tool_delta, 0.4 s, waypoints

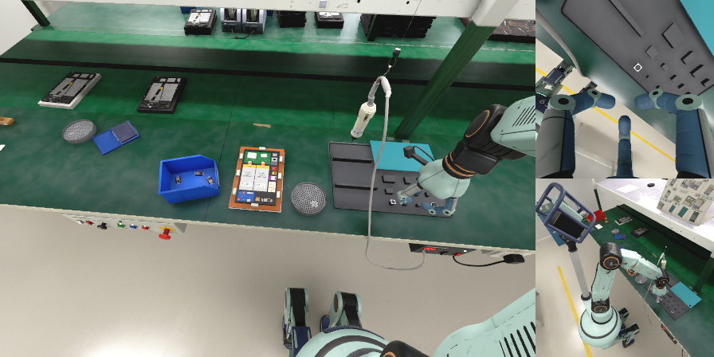R 387 520 257, -1 100 -1, 99 1 14, 30, tips 0 -23 133, 20 12 132, -19 11 133. Base. Head 5 58. Camera 636, 0 85 53, 100 0 0

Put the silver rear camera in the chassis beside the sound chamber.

R541509569499501527501t500500499i500500500m500500500 B500500500
